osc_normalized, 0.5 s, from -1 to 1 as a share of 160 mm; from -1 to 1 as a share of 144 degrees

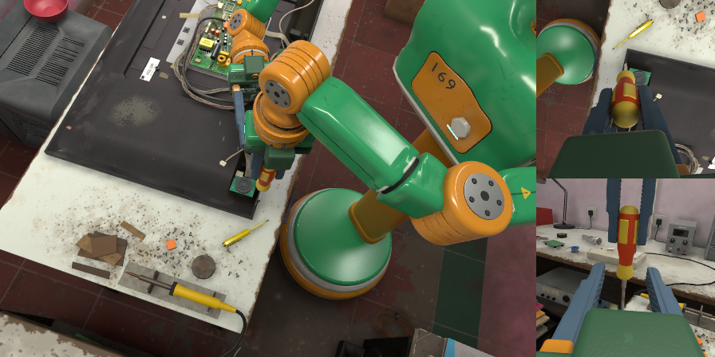R 358 -111 199, 34 94 1, 94 -34 -2, 42. L 382 -47 227, 0 -1 -100, 90 -43 0, 25. Camera 546 141 771, -27 -30 -92, -88 45 11

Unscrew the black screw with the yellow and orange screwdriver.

[0.000, 0.000, 0.000, 0.000, 0.000, 0.000, -0.04, -0.010, 0.011, 0.035, -0.001, -0.003, -0.381, 1.00]
